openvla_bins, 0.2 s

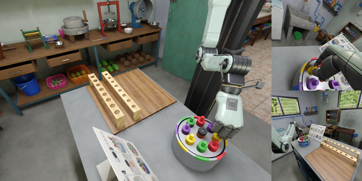R 339 166 541, 1 76 65, -31 62 -72, 0, tips 20 42 148, 22 70 150, 8 52 86, -13 49 75. Camera 648, 0 -76 -65

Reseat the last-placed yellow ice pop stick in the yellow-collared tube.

129 126 129 128 128 128 0 128 128 128 128 128 128 128 128 127 128 128 127
